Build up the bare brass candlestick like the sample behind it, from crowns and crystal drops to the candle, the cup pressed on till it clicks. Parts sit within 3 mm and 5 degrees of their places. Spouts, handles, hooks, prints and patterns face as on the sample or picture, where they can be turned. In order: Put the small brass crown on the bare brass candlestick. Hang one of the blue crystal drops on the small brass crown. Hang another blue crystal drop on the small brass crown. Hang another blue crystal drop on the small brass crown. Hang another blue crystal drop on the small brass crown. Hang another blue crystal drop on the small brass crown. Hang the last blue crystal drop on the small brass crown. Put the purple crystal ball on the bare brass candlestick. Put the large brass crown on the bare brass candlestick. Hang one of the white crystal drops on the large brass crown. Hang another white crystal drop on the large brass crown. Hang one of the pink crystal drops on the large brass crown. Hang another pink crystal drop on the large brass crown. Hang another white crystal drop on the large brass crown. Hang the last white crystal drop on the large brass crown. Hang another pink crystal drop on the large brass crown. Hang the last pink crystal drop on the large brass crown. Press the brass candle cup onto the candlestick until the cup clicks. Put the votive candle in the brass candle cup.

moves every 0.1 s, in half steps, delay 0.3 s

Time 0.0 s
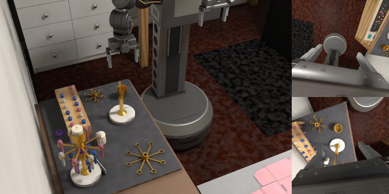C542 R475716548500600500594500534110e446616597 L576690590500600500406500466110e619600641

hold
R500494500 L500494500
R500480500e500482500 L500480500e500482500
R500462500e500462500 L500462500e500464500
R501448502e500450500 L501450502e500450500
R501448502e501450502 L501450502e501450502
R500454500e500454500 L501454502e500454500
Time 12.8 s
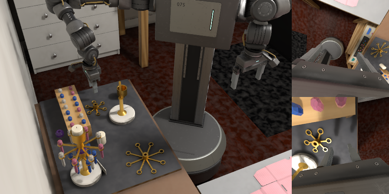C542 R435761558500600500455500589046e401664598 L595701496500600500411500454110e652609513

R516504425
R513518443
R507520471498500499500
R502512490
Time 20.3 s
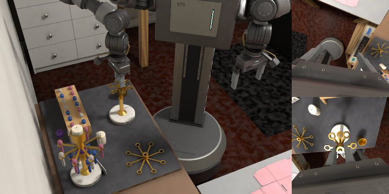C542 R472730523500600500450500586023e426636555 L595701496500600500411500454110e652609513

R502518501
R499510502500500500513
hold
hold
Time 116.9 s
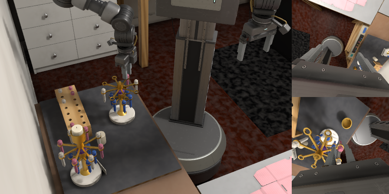C542 R478725540500600500543500590027e425628548 L595668496500600500411500454110e651576513

R409506453
R400526449500504500500
R400530447500504500500
R404528444500504500500
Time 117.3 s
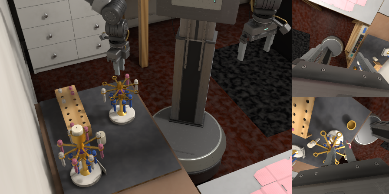C542 R466719534500600500546500589030e418622558 L595668496500600500411500454110e651576513

R407526441499504502500
R410526434497504501500e501512498
R416528428497504501500e512512481
R423528420499504502500e519514467
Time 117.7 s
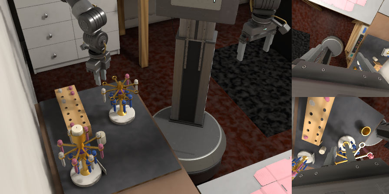C542 R447725523500600501548499588030e413627564 L595668496500600500411500454110e651576513

R432530414499504502500e532520450
R440534409499506502500
R449542410
R460560425499504502500
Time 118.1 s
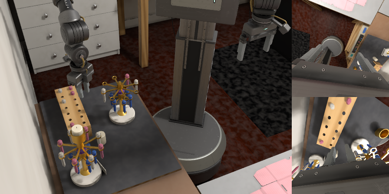C542 R431730508500600500551499586030e417630559 L595668496500600500411500454110e651576513

R470576444497504501500
R484574468e534570468
R494556487
R501530498500502500500
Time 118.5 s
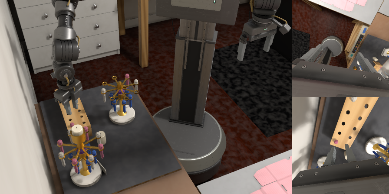C542 R422741493500600500553500585030e426640546 L595668496500600500411500454110e652576513

R502512501
hold
R503500499
hold
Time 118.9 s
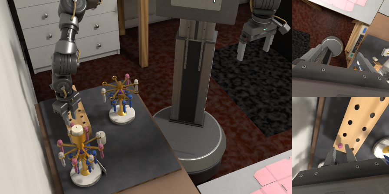C542 R421749492500600500554500584030e429647544 L595668496500600500411500454110e651576513

hold
hold
hold
R501516498
R501532498
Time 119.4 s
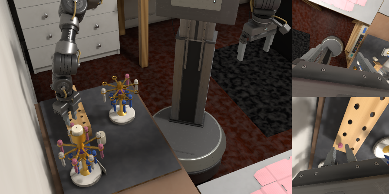C542 R421749492500600500554500584030e430647544 L595668496500600500411500454110e651576513

R500536500
R500524500
R500512500
hold
hold
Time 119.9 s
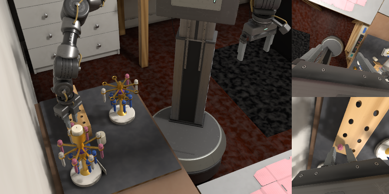C542 R421754491500600500554500584030e432651543 L595668496500600500411500454110e651576513

R500498500500500500479
hold
hold
hold
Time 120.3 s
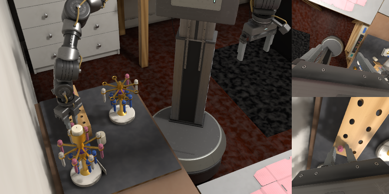C542 R421755491500600500554500584030e432652543 L595668496500600500411500454110e651576513

hold
hold
hold
hold
R500496500
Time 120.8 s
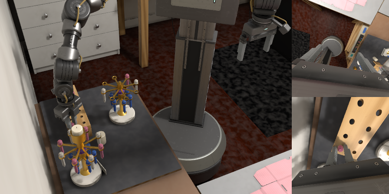C542 R421755491500600500554500584017e432652543 L595668496500600500411500454110e651576513

R500474500
R500446500
R500414500
R503392503500500500500
R509382504
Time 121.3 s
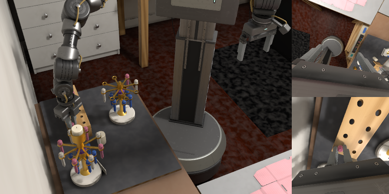C542 R421752491500600500554500584017e430648544 L595668496500600500411500454110e651576513

R521388508
R547406516e483434521
R574426524e486444520
R592444533e489460517
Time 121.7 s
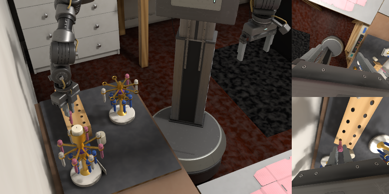C542 R422731492500600499554501584017e425634548 L595668496500600500411500454110e651576513

R602456535e497472507
R604466535e504476500
R605466533e514460492
R602468535e520460486
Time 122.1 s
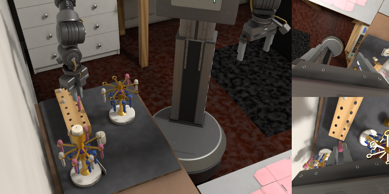C542 R436717497499600500554501584017e422625552 L595668496500600500411500454110e651576513

R597472532e524470481
R574490526
R546508515
R519514507
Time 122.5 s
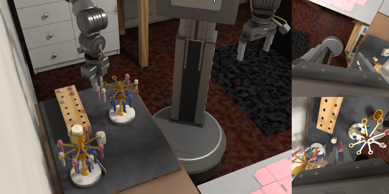C542 R456711503499600499554501584017e426618550 L595668496500600500411500454110e651576513

hold
hold
hold
hold
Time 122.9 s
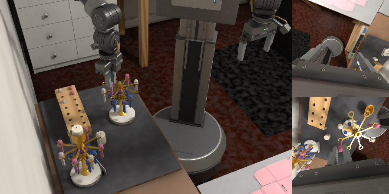C542 R464711506500600500554500584017e427619548 L595668496500600500411500454110e651576513

hold
hold
hold
R500512500
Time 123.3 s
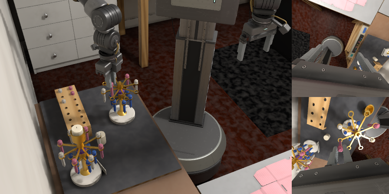C542 R465711506500600500554500584017e427619548 L595668496500600500411500454110e651576513

R502524501
R502534501
R500538500
R500552500
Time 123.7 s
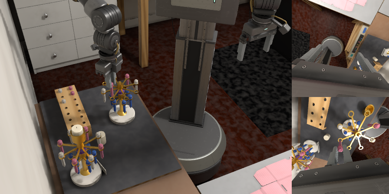C542 R464713506500600500554500584017e427620547 L595668496500600500411500454110e651576513

R500560500
R500554500
R500538500
R500520500
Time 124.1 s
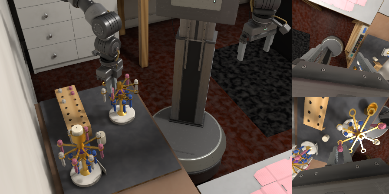C542 R465721506500600500554500584017e428627546 L595668496500600500411500454110e651576513

R500510500500500500510
hold
hold
hold
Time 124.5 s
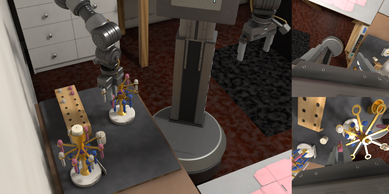C542 R464728506500600500554500584017e428631545 L595668496500600500411500454110e651576513

hold
hold
R500480500e499480502
R496462500500500500503
R471452504
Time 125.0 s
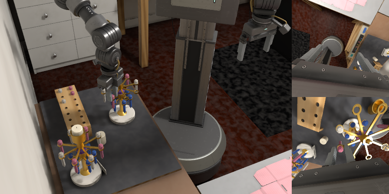C542 R464729506500600500554500584027e428631545 L595668496500600500411500454110e651576513

R441462510500500500500
R410492511
R393528513
R384550512e461524545
